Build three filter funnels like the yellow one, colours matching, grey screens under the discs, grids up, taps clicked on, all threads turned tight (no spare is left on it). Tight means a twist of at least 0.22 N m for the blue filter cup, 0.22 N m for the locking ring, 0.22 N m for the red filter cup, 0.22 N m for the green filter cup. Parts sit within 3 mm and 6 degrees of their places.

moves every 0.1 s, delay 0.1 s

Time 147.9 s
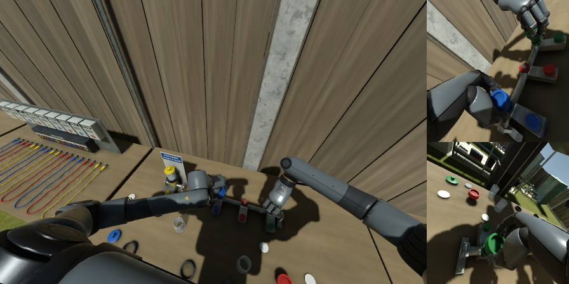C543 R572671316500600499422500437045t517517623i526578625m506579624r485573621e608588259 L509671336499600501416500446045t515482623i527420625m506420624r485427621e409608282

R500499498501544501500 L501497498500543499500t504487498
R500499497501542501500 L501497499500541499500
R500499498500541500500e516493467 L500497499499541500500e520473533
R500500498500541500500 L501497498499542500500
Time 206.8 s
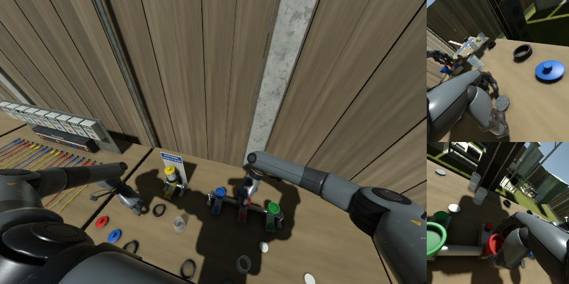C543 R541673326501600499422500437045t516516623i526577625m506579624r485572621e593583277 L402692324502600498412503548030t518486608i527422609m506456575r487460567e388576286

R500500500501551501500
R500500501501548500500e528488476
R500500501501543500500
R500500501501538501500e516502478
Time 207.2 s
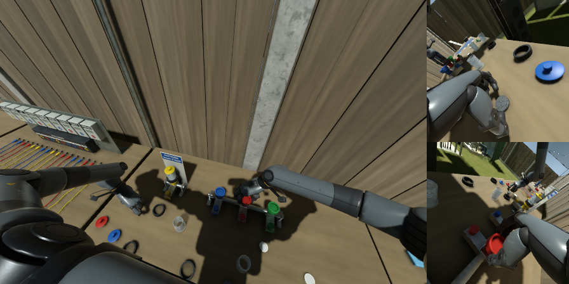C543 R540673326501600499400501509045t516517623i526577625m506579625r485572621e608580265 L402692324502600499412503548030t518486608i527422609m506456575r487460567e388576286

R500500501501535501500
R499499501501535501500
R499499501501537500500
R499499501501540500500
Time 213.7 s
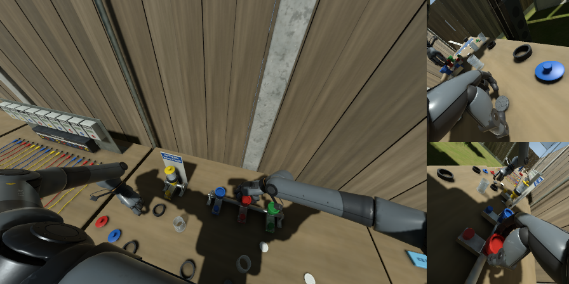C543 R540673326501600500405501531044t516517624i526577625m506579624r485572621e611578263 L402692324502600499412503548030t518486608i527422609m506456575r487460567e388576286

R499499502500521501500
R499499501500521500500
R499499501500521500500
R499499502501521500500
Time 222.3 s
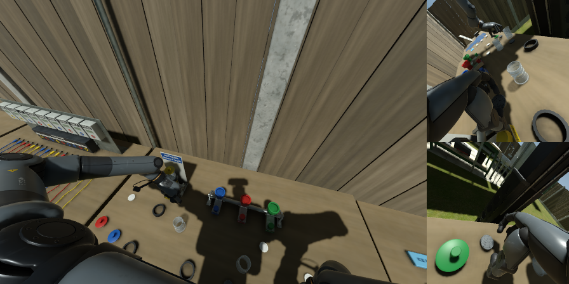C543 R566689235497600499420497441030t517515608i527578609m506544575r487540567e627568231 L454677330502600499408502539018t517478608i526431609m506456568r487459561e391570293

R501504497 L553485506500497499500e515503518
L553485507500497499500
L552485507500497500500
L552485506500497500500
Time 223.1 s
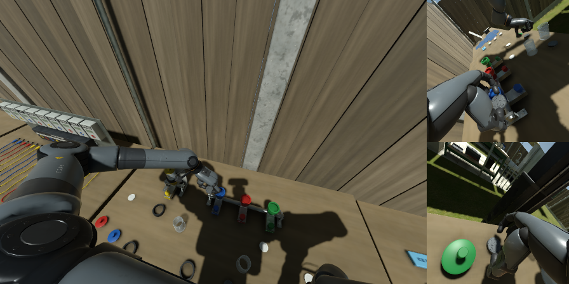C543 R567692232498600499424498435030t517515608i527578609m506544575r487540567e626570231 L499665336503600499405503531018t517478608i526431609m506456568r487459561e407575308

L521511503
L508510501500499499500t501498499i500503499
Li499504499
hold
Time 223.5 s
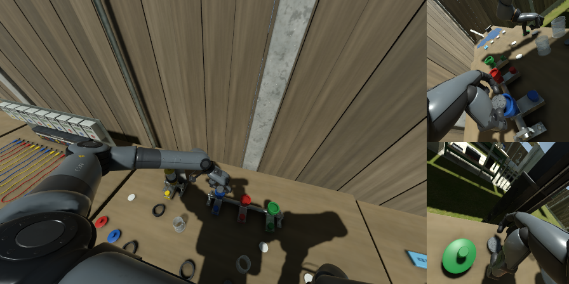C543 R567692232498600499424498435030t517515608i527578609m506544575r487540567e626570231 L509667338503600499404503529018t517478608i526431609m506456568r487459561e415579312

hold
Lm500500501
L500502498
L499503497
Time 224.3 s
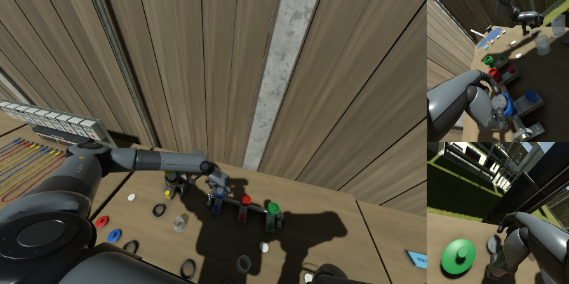C543 R567692232498600499424498435030t517515608i527578609m506544575r487540567e626570231 L509669337503600499404503529018t517478608i526431610m506456569r487459561e415580311

L500504501
L500504500
L500504500
L500500500
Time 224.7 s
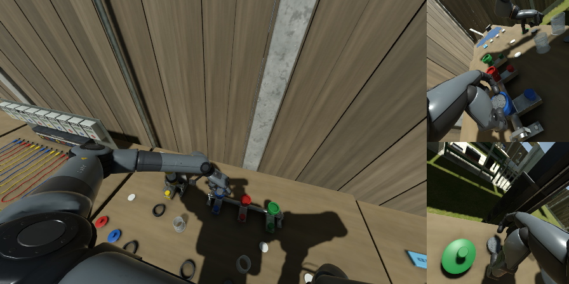C543 R567692232498600499424498435030t517515608i527578609m506544575r487540567e626570231 L509671337502600499404503529018t518478608i526431610m506456569r487459561e416581311

hold
hold
L500500500
hold
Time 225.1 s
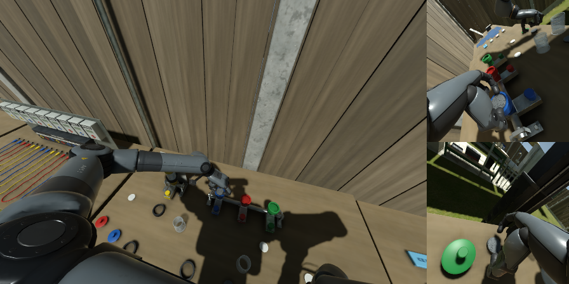C543 R567692232498600499424498435030t517515608i527578609m506544575r487540567e626570231 L509671337502600499404502529018t518478608i526431610m506456569r487459561e416581311

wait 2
R499502500
R498504500
R497505500
R497505500
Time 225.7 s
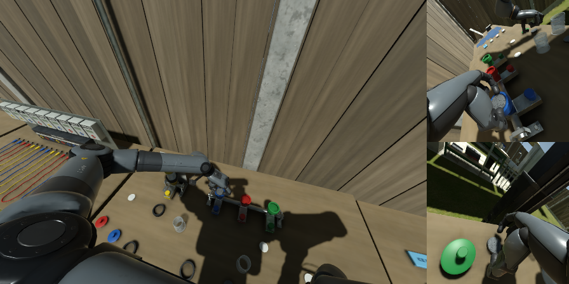C543 R566693232498600499424498435030t517515608i527578609m506544575r487540567e626571232 L509671337502600499404502529018t518478608i526431610m506456569r487459561e416581311

R498505500
R499505500
R500506500
R500506500
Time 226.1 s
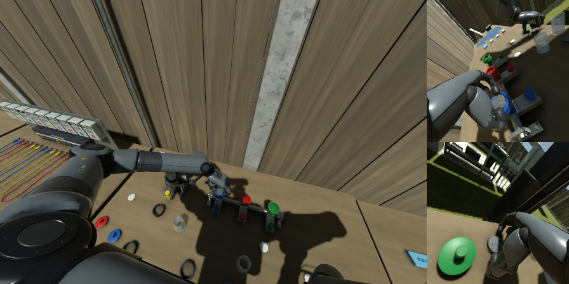C543 R566695233498600499424498435030t517515608i527578609m506544575r487540567e625573233 L509671337502600499404502529018t518478608i526431610m506456569r487459561e416581311

R500504500
R500503500
R500504500
R500500500
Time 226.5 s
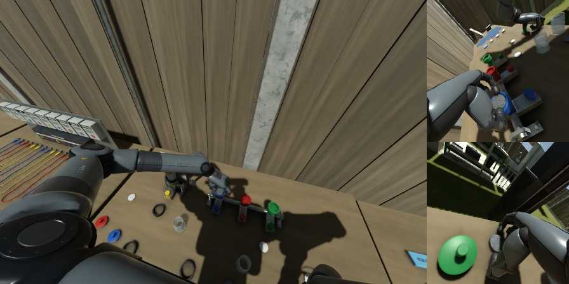C543 R566697233498600499424498435029t517515608i527578609m506544575r487540567e625574233 L509671337502600499404503529018t518478608i526431610m506456569r487459561e416581311

hold
hold
hold
hold
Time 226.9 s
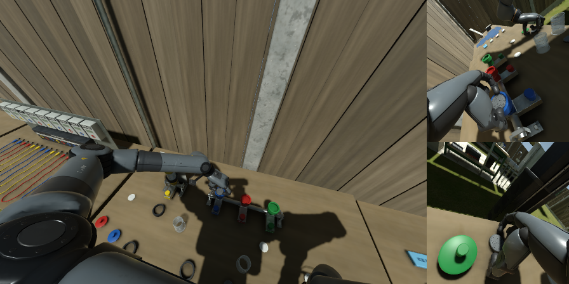C543 R566697233498600499424498435030t517515608i527578609m506544575r487540567e625574233 L509671337502600499404502529018t518478608i526431610m506456569r487459561e416581311

hold
R500499499t500503500i500497500 L500500500500501500500i500503499
Rt500505500i500495500 Lt500499500i500501500
R500499500 L500500500500502500500t500501500i500499500
Rt500504500i500495500 Lt500502500i500498500
Rt500503500i500495500 L500500500500502500500t500503500i500497500
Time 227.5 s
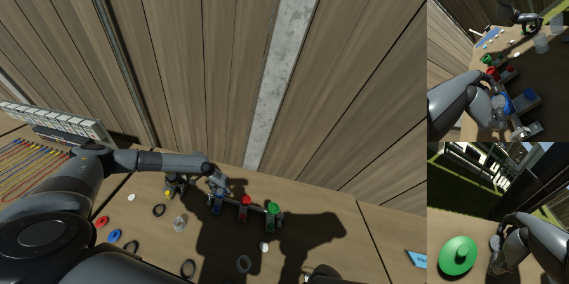C543 R566696232498600499424498435024t517519608i526574609m506544575r487540567e625574233 L509671337502600499405502530018t518478608i526431610m506456569r487459561e416581312

Ri500495500 L500498499500502500500t500503500i500497500
Rt500498500i500499500 L501492493500502500500t500507501i501493500m500500501r500500501
Rt500501499i500498499m500500499r500500499 L502487484500504500500t500505500i501493499m500500503r500501504
Rt500503499i500497499m500500497r500500497 L503489469500508500500m500500504r500501505
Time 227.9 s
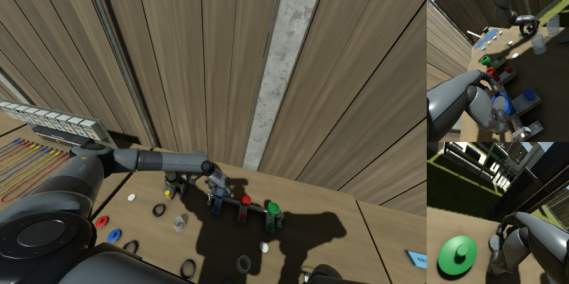C543 R566696232498600498424498435020t517520608i526570609m506544575r487540567e625574233 L509670335502600499406502533025t518482608i526426610m506456569r487459561e416581311

L504495455500511500500i500498499m500500504
Rt501504499i500496499m500500497r500500497 L504499446500513500500m500500503r500500502
Rm500500497r500500497 L504501444500513500500r500500501e498501498
R500497500m500500497r500500497 L504504445499513500500r500500501e502503500
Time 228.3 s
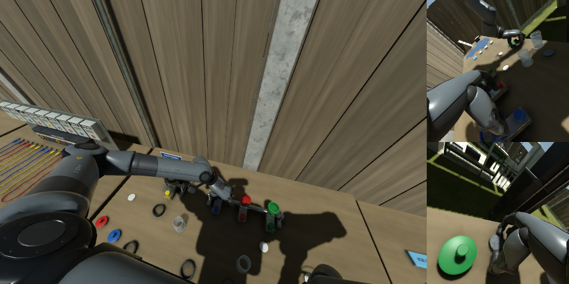C543 R566696233498600499424498435019t517521608i526569609m506544572r487540564e625574233 L511667318502600499412502547030t517485608i527421609m506456574r487460566e413580310

R500494500t500503499m500500497r500500497 L505506446499514500500
R500490502500501500500 L505510446499514500500
R501487506500502500500t500503499i499495498m500500497r500501498 L505513446500514500500
R501485514499505500500 L504516446500513500500
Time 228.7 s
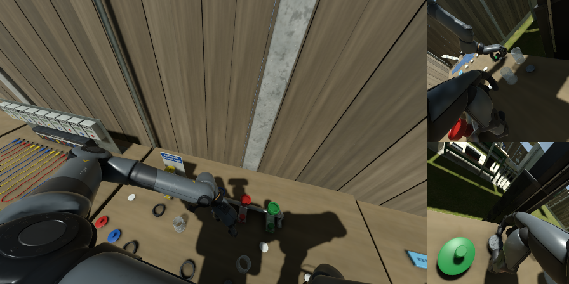C543 R566694233498600499424498436018t517522607i526569609m506544568r487540560e626572232 L513669295502600498423502563030t517485608i527421609m506456574r487460566e415583310

R501484522499508501500 L504517447500513500500
R502481530500511501500m500501499r500501499 L504520449499513500500i500501500
R503479535500513500500 L504522450499514500500
R503477541500515500500 L504525453500513499500
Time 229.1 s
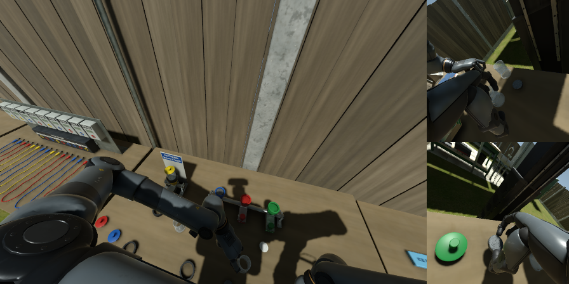C543 R566687242497600498417497444018t517522608i526569609m506544566r487541559e627567231 L514677273501600498437502577030t517485608i527422609m506456575r487460566e421593308

R503475545500516500500 L504526457500512499500
R503475548500517500500e500487506 L502526470500510500500
R503476550500517500500e499489509 L501523484500507500500
R503478552500517501500e499493508 L500514494
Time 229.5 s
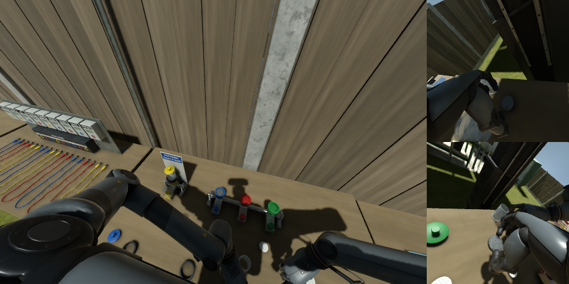C543 R568676261498600499406497465018t517522608i526569609m506545565r487542558e627560232 L516688255501600498452502587030t518485608i527422609m506456575r487460566e429603304

R504480553500517501500e498495511 L499505498
R503483553500517500500
R503485554500518500500
R503488554500518500500
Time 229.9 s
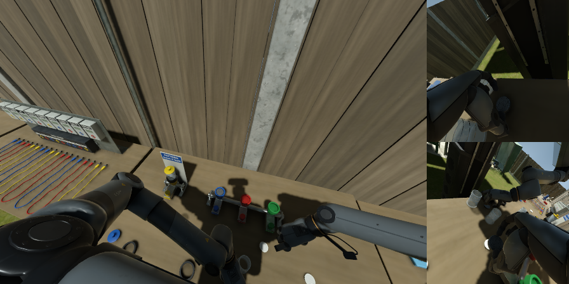C543 R569668283497600499401497490018t517522608i526569609m506545565r487542558e626558237 L516692253501600498454503589030t518485608i527422609m506456575r487460566e431605303

R504491554500517500500e494502521
R504495554500517500500
R503499551501516500500
R501508536501512500500
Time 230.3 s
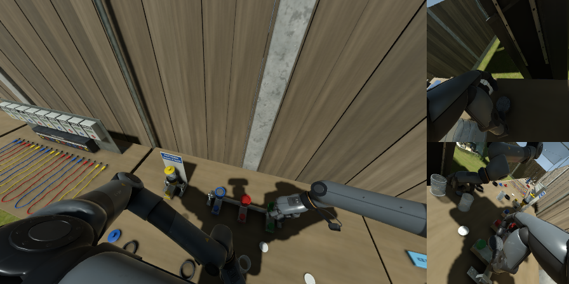C543 R571664307497600499401497516018t517522608i526569609m506545565r487542558e624560246 L516692253501600498454503589030t518485608i527422609m506456575r487460566e431605303

R501514521501508500500
R501512508500505500500
hold
R500500499501500500500
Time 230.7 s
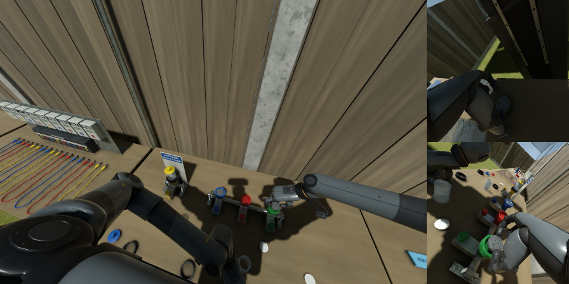C543 R571668318497600500404497529018t517522608i526569609m506545565r487542558e621564251 L516692253501600497454503589030t518485608i527422609m506456575r487460566e431605303

hold
hold
hold
R499502500
R498504500
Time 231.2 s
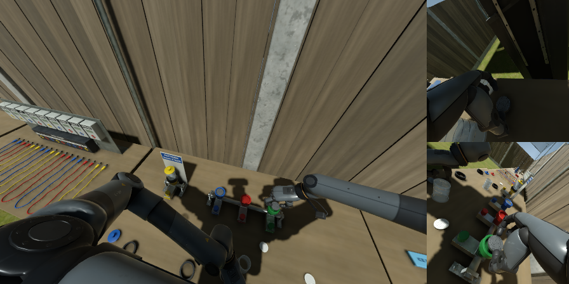C543 R571668318497600501405497530018t517522608i526569609m506545565r487542558e621564251 L516692253501600497454503589030t518485608i527422609m506456575r487460566e431605303

R498506500 L500500500
R500506500
R500505500e498501504
R500504500
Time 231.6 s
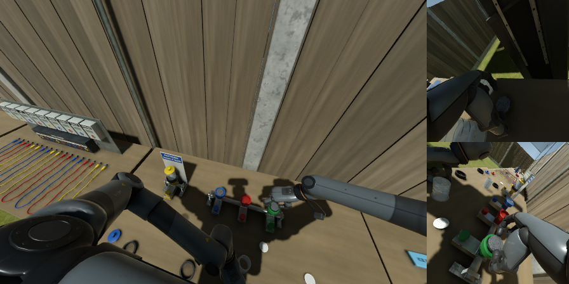C543 R571671318497600500404497529018t517522608i526569609m506545565r487542558e621566251 L516692253501600497454503589030t518485608i527422609m506456575r487460566e431605303

R500504500
R500503499
R500500500
hold
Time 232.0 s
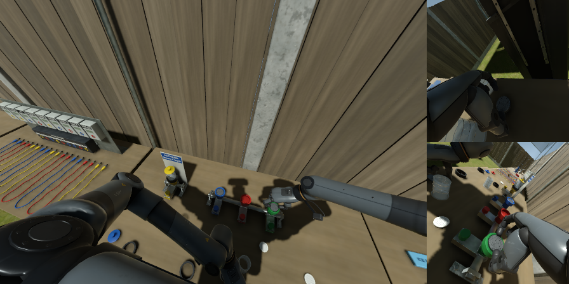C543 R571672318497600501404497529018t517522608i526569609m506545565r487542558e620566252 L516692253501600498454503589030t518485608i527422609m506456575r487460566e431605303

R500500500
hold
hold
hold
hold
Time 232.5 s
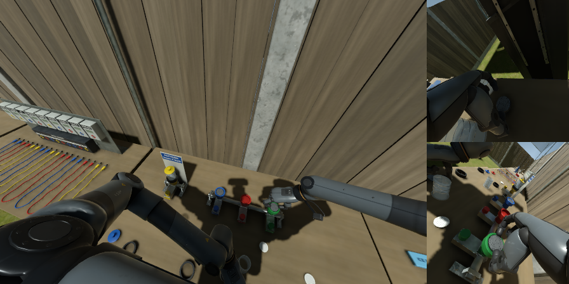C543 R571672318497600501404497529018t517522608i526569609m506545565r487542558e620566252 L516692253501600497454503589030t518485608i527422609m506456575r487460566e431605303

L499502500
L498505501
L498506501
L499505500
L500505499
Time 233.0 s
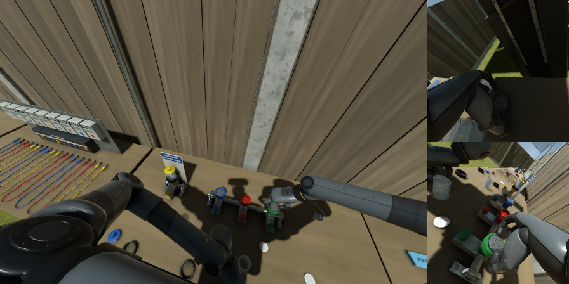C543 R571672318497600501404497529018t517522608i526569609m506545565r487542558e620566252 L515693254501600497454503589030t518485608i527422609m506456575r487460566e431605303

L500506500
L500506500
L500505500
L500504500
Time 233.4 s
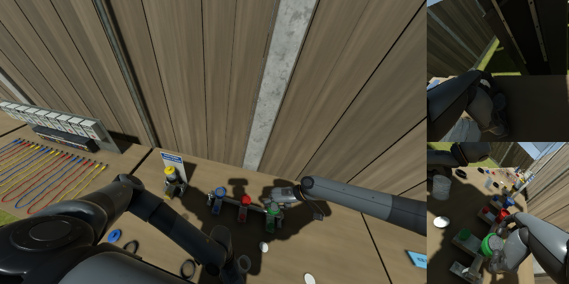C543 R571672318497600501404497529018t517522608i526569609m506545565r487542558e620566252 L515696254501600497454503589030t518485608i527422609m506456575r487460566e432606302

L500504500
L500500500
Lt499500500
hold
hold
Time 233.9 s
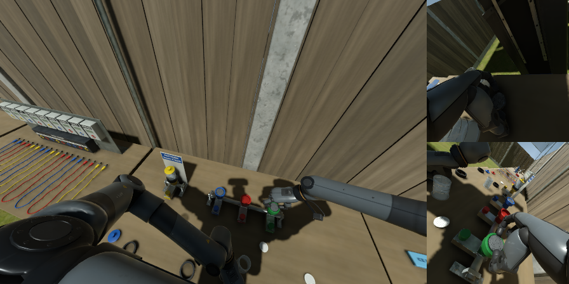C543 R571672318497600501404497529018t517522608i526569609m506545565r487542558e620566252 L515696254501600498454503589030t518485608i527422609m506456575r487460566e432606302

Rt502503499
hold
Rt501502500i499496499 Lt500497500i500503500
R500500500500501500500t500501500i500499500 L500499500t500495500i500505500
Rt499499500i500501500
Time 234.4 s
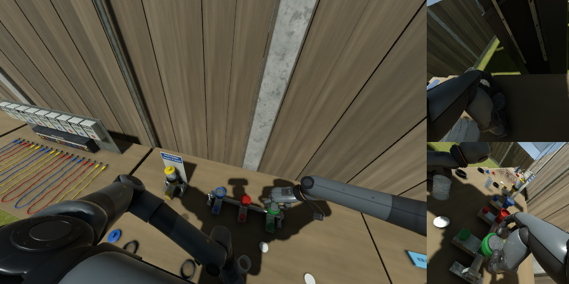C543 R571672318497600501404497529018t517522608i526569609m506545565r487542558e620566252 L515696254501600498454503589029t517485608i527423609m506456575r487460566e432606302

R500500500500502500500t499498500i500502500 Lt500496500i499505500
R500500500500502500500t499497500i500503500 Lt500497500i500505500
R500500500500502500500t500497500i500503500 Li500505500
R500498499t500493501i500506500m500500502r500499502 Li500502500
